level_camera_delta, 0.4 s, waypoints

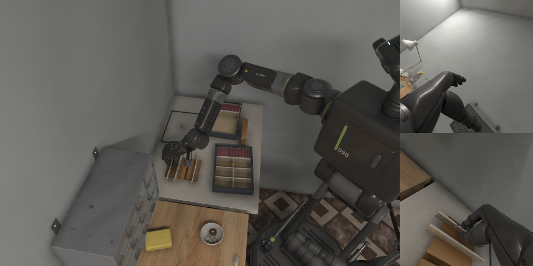R -129 1046 828, -6 99 12, -98 -8 17, 1, tips 15 38 125, 25 54 127, 7 54 126, -10 41 66, -21 39 60. L 188 596 240, -85 -15 50, 42 36 83, 96, tips 15 12 123, 21 -106 124, 4 -106 125, -13 -107 122, -28 -104 102. Camera 1075, 0 72 70, 100 0 0

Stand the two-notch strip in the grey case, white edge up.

R500494500500500500499t501516494i498493497m499495497r500500497l500500498 L500500500
